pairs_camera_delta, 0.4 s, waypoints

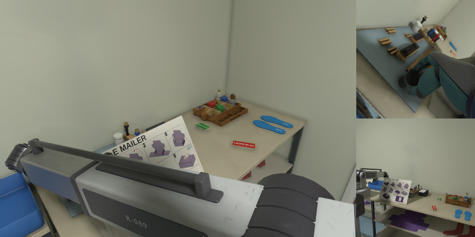R -403 247 856, 3 89 45, 54 -40 74, 42, tips 15 18 122, 24 75 123, 6 75 123, -9 31 78, -18 32 70. Base. Camera 675, -2 -89 -46

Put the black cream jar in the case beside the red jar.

position x=-1 y=-7 z=-3 grip=-17 thumb thumb_x=+1 thumb_y=+16 thumb_z=-5 index index_x=-1 index_y=-12 index_z=-2 middle middle_x=+0 middle_y=-11 middle_z=-2 ring ring_x=+0 ring_y=-2 ring_z=-6 little little_x=+3 little_y=-1 little_z=-6 | base forward=+0 left=+0 turn_left=+0.0
